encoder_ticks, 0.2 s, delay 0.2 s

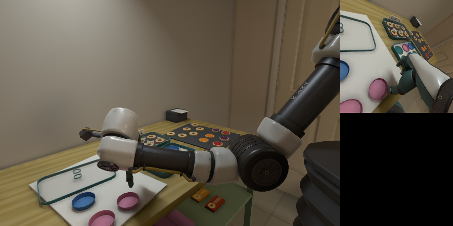R joints 31 -3 72 -41 -104 88, 503 -318 80, -1 0 -100, -12 -99 0, 46, tips 15 5 124, 15 89 125, 6 43 74, -10 40 66, -21 39 59. Torso joints 430. Base. Camera 384 191 411, 1 -97 -26, -100 0 -3
2399,2019,2862,1586,861,3053,46,15,5,124,15,89,125,6,43,74,-10,40,66,-21,39,59,430,0,0,2048

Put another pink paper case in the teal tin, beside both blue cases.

2429,1966,2748,1556,896,3144,47,15,5,124,15,89,125,6,43,74,-10,41,66,-21,39,59,430,0,0,2048
